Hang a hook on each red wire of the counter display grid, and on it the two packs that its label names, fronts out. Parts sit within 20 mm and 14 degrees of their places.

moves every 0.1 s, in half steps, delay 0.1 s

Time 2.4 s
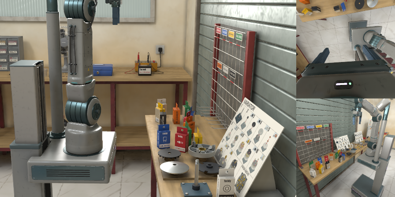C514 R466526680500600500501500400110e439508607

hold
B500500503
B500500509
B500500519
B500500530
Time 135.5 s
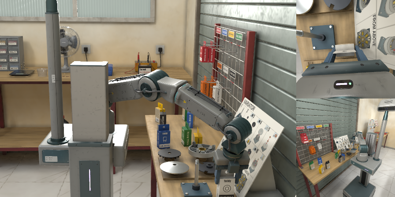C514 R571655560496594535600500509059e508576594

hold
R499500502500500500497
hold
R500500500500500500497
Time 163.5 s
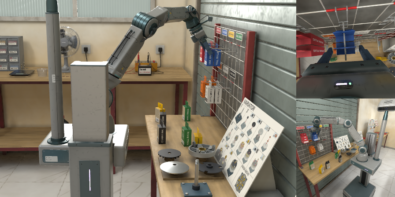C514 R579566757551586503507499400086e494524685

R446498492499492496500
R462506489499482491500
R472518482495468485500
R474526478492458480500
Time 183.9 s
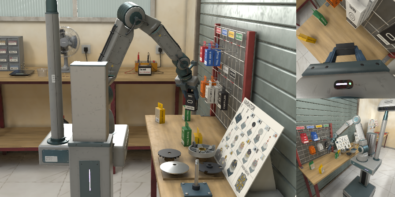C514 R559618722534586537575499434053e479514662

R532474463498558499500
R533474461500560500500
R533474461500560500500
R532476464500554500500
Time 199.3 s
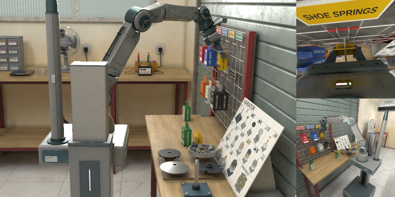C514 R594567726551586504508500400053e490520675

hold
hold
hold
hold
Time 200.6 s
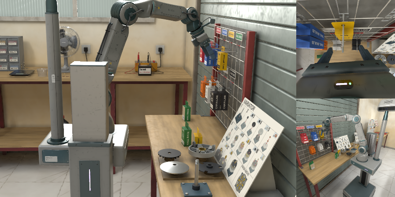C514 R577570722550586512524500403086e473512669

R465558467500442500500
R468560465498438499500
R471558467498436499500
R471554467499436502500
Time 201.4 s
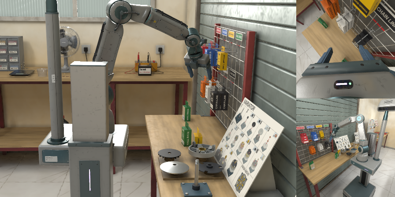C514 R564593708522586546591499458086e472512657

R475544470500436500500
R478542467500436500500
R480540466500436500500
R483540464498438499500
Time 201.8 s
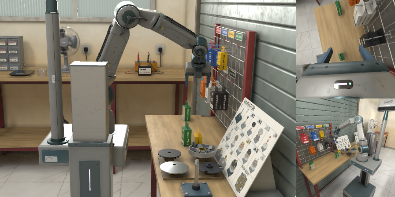C514 R559602701499586551600499504086e482516650

R485540463498438499500
R487540464498438499500e559536464
R492538463500438500500
R495538460500438500482
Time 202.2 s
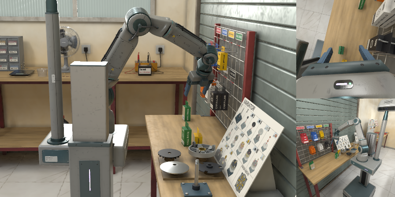C514 R557610693477586545588499547086e494523642

R495538460498438499500
R496538458498438499500
R499540455500438500500
R502542452500438500500
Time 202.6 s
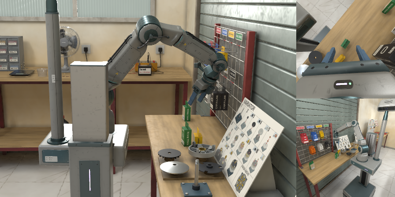C514 R556618684459586530558499581068e505531639

R505544451498438499500
R505546449498438499500
R507550450498442499500
R510552455498450499500
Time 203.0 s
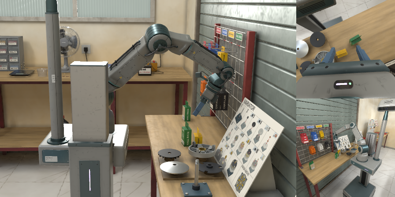C514 R557628673451587509517500599068e513539637

R507548468500466500500
R504538482500480500500
R501522492
R501510498
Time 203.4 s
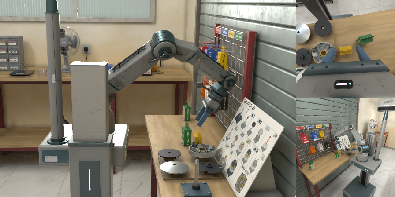C514 R558636669450586500499500600068e517544637

hold
hold
hold
hold
R500522500500498500500
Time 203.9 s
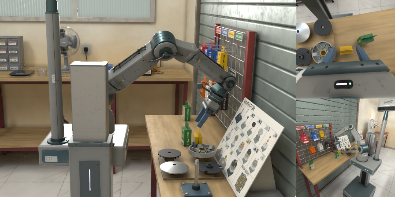C514 R558637669450586500499500600068e517544637

R503548499
R504566499
R503568499500500500497
R500560500e522534493
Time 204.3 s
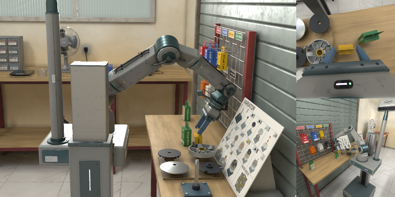C514 R559649668450586499498500600067e522550637

R500546500e515526493
R500526500498500499497e508514496
hold
R499500502501500498497
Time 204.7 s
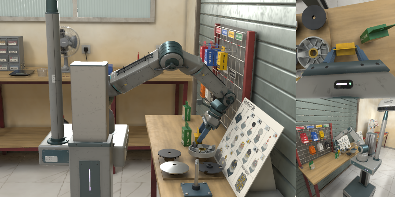C514 R559655669450586499498501600062e524554636

hold
R501498498500500500497
hold
R500500500500500500497
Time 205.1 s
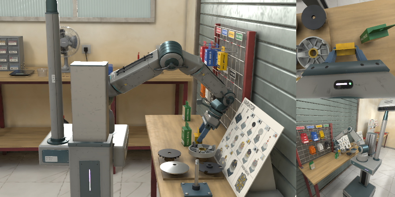C514 R559655668450587499498500600056e524554636

hold
R498500499500500500497
hold
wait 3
R499478502500502500497
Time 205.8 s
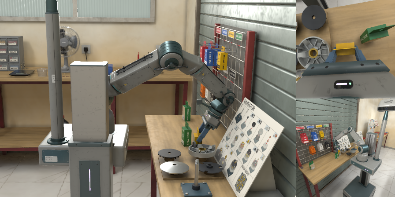C514 R559655668450587499498500600053e524554636

R500454506500508500500
R500430519500522500500
R498420531500536500500
R499422540500548500500
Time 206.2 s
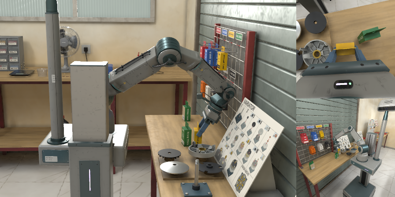C514 R559644671450587504509500600053e519547636

R497430545500556500500
R501436547500560500500
R501440547502562501500
R501442545502562501500
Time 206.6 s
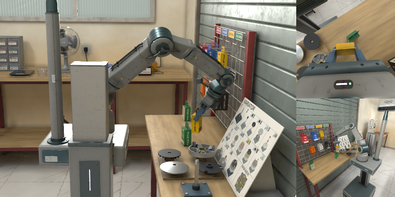C514 R559630680457587524548500587053e510537637

R503442546500560500500
R504444544500560500500
R506444542502560501500
R507444541502560501500
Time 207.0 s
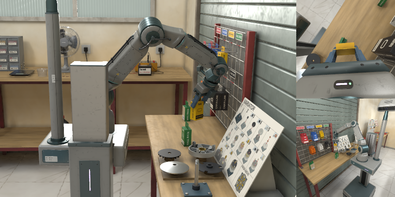C514 R559618690472587540582500558053e500527641

R507446541500560500500
R505446540500560500500
R508444539500560500500
R508444537500560500500
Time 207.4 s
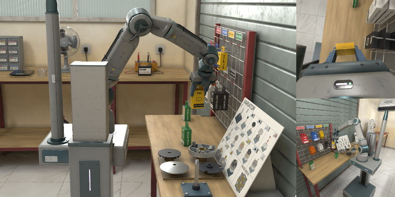C514 R561606698492587549599500517053e487518648

R508446537500560500500
R508446537500560500500
R511446534500560500500
R512444532502560501500
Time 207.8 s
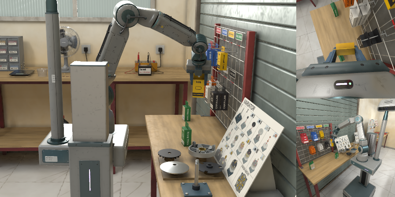C514 R563594706514587547596499473053e474512656

R512446532500560500500
R510446531500560500500
R512444532500560500500
R513442530500560500500
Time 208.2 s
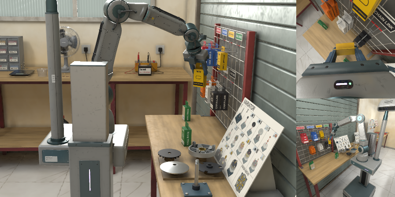C514 R565583713533587537575499434053e465510662

R513444530500562500500
R513444530501562498500
R513444530501560498500
R514450526502556501500
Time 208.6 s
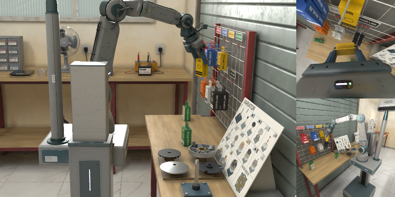C514 R568571719546586519540499408053e465510666

R520458522502550501500e540510512
R523472514500536500500
R523484508500520500500
R515494505500510500500
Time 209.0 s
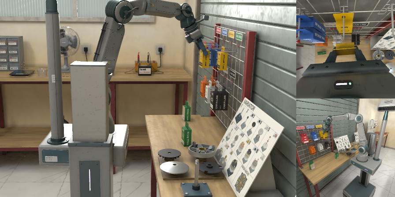C514 R572563723550587504510499401053e473512669

hold
hold
hold
R499500502
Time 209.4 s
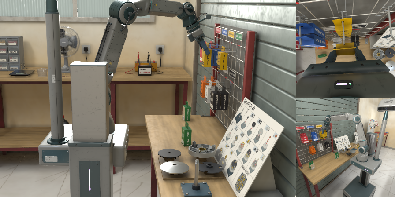C514 R574562724550586503507499400053e474513669

hold
hold
hold
R502502501
R508506503
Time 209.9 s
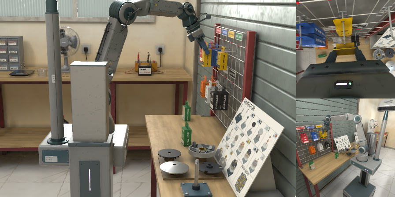C514 R574563724550586503508499400053e474513669

R516510503
R522510504
R527510503
R529510502
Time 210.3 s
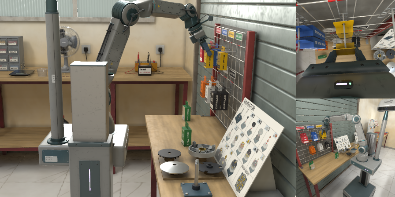C514 R578565725550587503508499400053e478514670

R532510500
R532508500
R521504501
hold
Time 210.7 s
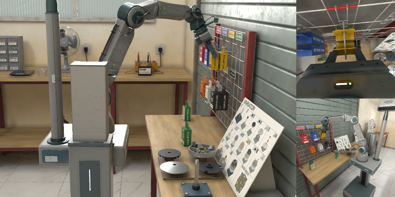C514 R584567725550587503508499400053e483516671

hold
hold
hold
R500502500502500501533
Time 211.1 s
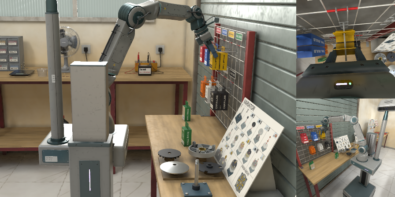C514 R584566725550586503508499400053e483516671

R500500500
hold
hold
hold
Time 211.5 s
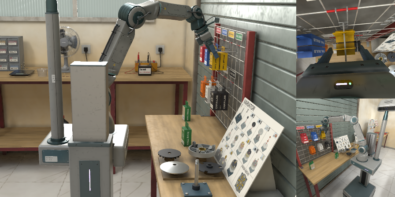C514 R584566725550587504508500400086e483516671

hold
R485498499
R469496498
R448494497
R434496494
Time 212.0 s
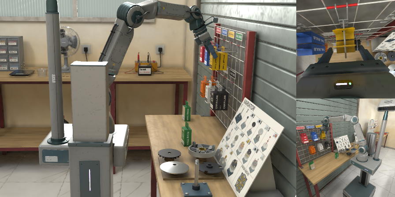C514 R580566725550587504508500400086e478514670

R441504488
R455518482499498502500
R466544469
R470566460499496504500
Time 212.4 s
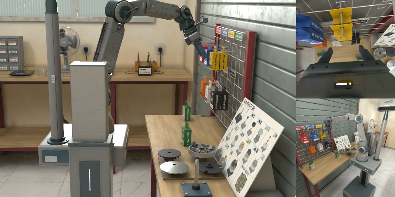C514 R568568722550587504508500400086e467511668

R467578450499496504500
R468584446501496504500
R466586446501496504500
R466586446498496506482
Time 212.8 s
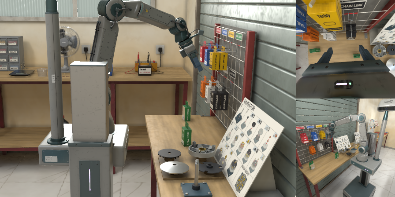C514 R562585711547588505511500401086e460509666

R467586448498496506500
R469590449499496504500
R469590449501496504500
R470588451
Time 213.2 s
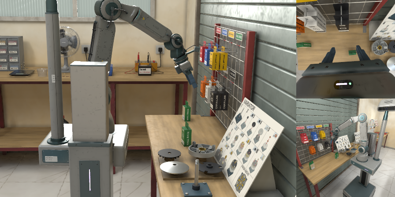C514 R555604700544589506514499401068e459509665

R480594461499498504500
R486600474
R493596485e566514500
R494584492
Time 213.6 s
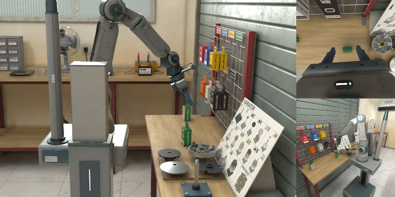C514 R551624693542590506516500401068e469511665

R497564497
R497544501500498500500
R498522499
hold
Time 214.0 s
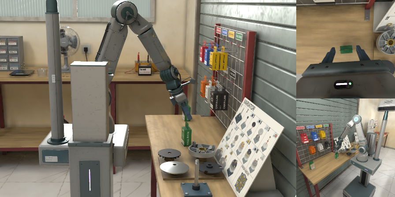C514 R550637692542590507517500401068e476513668

R500500500
hold
hold
hold
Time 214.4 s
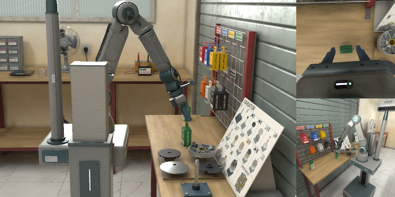C514 R550637692542590507516500401068e476513668

R500520500
R500542500
R499550502
R497544501
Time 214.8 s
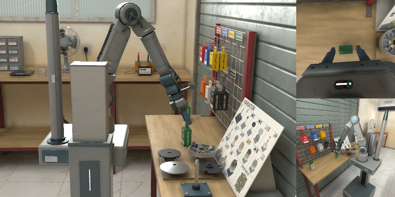C514 R550644692542591507517500401068e480516677

R498540499
R501538498498500499497
R503538499
R500534500500500500497
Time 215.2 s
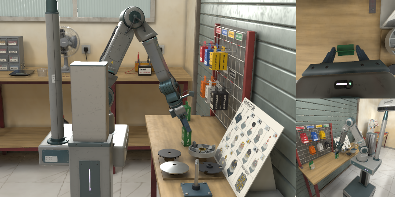C514 R550652692542591506517499401065e483522693

R500520500
R501506498501500498497
hold
R500500500500500500497
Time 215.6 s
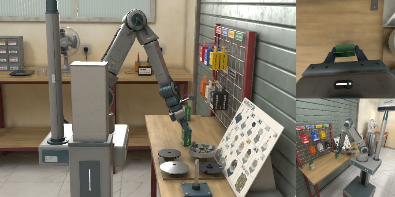C514 R550655692543590507517499401059e484524697

hold
R500500500500500500497
hold
R500500500500500500497
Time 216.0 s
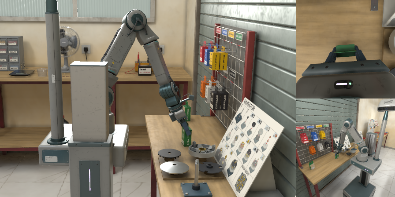C514 R550655692543590507517499401054e484524697

hold
hold
hold
R500478500
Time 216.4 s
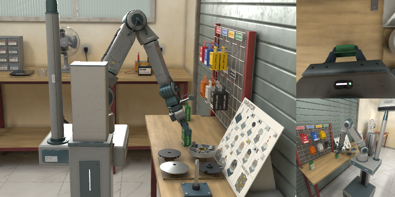C514 R550655692542590507517499401053e485524697

R500458500
R498450499
R500456500
R502458501
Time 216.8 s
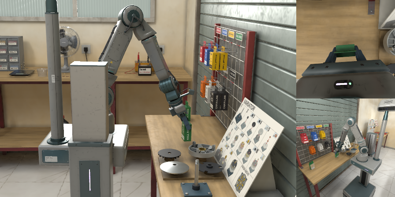C514 R550646692542590507517499401053e480517683

R503458499
R503454499
R504440501500502500500
R504424501
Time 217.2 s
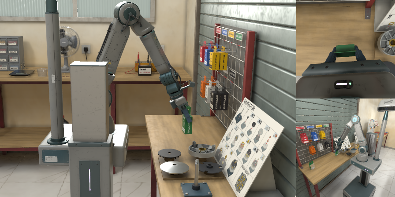C514 R551636692543590506516499401053e476513667

R506412500
R510402501
R518394502
R525392502502502501500
